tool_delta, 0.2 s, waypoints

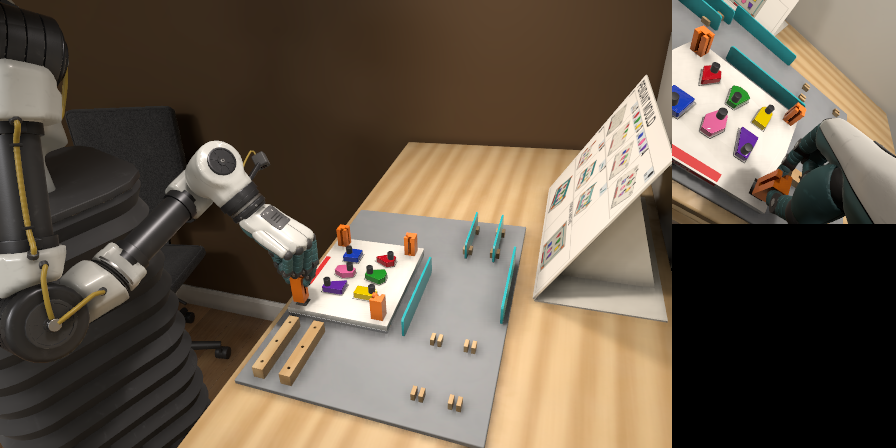R -114 481 685, 0 100 0, 92 0 -38, 6, tips 15 31 124, 16 61 125, 7 45 63, -10 42 56, -22 42 51. Base. Camera 559, -5 49 87, 99 10 0

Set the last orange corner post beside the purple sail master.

R501500500500500500494t502513496i502488495m500500500r500500500l501499501 B500500500
